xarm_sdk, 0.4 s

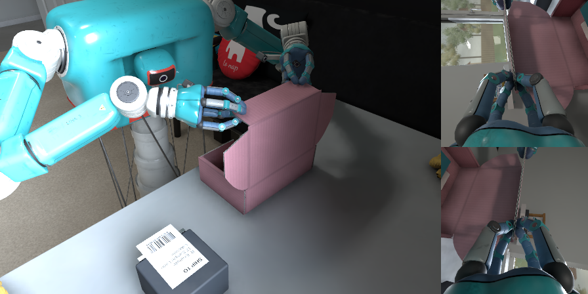R 495 -32 235, 61 77 -18, 63 -34 69, 1, tips 0 -7 123, 10 0 123, 0 8 122, -8 0 123. L 489 155 236, 68 -71 -18, -60 -40 -69, 1, tips 0 7 122, 9 0 122, 0 -7 123, -9 0 123. Camera 926 -427 575, -63 50 -59, 64 77 -2
right.set_servo_cartesian([495.5, -32.1, 234.6, 104.6, -44.1, 131.1])
right.set_gripper_position(9)
right.move_thumb(0.0, -6.6, 123.2)
right.move_index(10.0, 0.0, 123.4)
right.move_middle(0.0, 8.1, 122.4)
right.move_ring(-8.1, 0.0, 122.8)
left.set_servo_cartesian([489.1, 154.6, 235.7, -104.6, -44.2, -125.9])
left.set_gripper_position(7)
left.move_thumb(0.0, 7.4, 122.5)
left.move_index(9.1, 0.0, 122.5)
left.move_middle(0.0, -7.0, 123.1)
left.move_ring(-8.8, 0.0, 122.9)

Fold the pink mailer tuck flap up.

right.set_servo_cartesian([498.9, -32.5, 215.2, 92.9, -30.5, 138.8])
right.set_gripper_position(0)
right.move_thumb(0.0, 4.3, 116.0)
right.move_index(-8.7, 0.0, 111.9)
right.move_middle(1.0, -5.8, 114.4)
right.move_ring(7.6, 0.0, 112.3)
left.set_servo_cartesian([492.9, 155.4, 218.8, -92.7, -30.5, -133.3])
left.set_gripper_position(0)
left.move_thumb(0.0, -3.0, 116.1)
left.move_index(-6.0, -1.0, 113.4)
left.move_middle(0.0, 10.3, 111.7)
left.move_ring(7.4, -1.0, 112.8)
